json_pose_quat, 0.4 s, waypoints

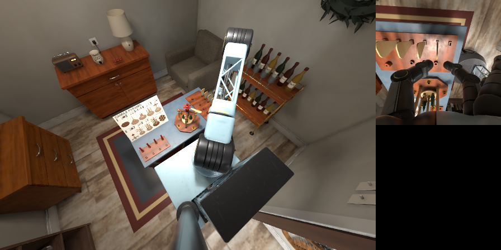R 521 -552 179, -1 7 -100, -100 -2 1, 24, tips 0 -24 176, 30 125 157, 0 22 178, -30 123 158. Camera -5 166 1150, 40 -28 -87, -57 -82 0
{"arm": {"position": [0.521, -0.552, 0.179], "rotation": [0.021, -0.714, 0.699, 0.028], "gripper": 0.024, "thumb": [0.000, -0.024, 0.176], "index": [0.030, 0.125, 0.157], "middle": [0.000, 0.022, 0.178], "ring": [-0.030, 0.123, 0.158]}}

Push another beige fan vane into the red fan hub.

{"arm": {"position": [0.527, -0.564, 0.166], "rotation": [-0.023, -0.716, 0.697, 0.025], "gripper": 0.023, "index": [0.030, 0.124, 0.157], "ring": [-0.030, 0.125, 0.157]}}
